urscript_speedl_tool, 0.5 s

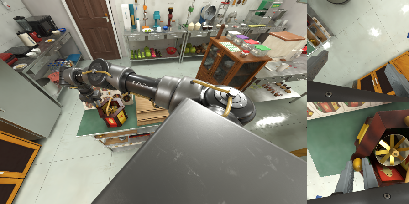R -394 573 432, 0 100 0, 98 0 20, 17. L -595 249 -105, 0 100 0, -65 0 -76, 110. Base. Head -49 51. Camera 747, 0 78 63, 100 0 0

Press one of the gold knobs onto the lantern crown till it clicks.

speedl(in_tool([0.000, 0.000, 0.023, 0.00, 0.00, 0.00]), a=5) # right
rq_move(255) # right
speedl(in_tool([0.000, 0.000, 0.000, 0.00, 0.00, 0.00]), a=5) # left
rq_move(0) # left
set_base([0.000, 0.000, 0.000])
set_head([0.00, 0.00])
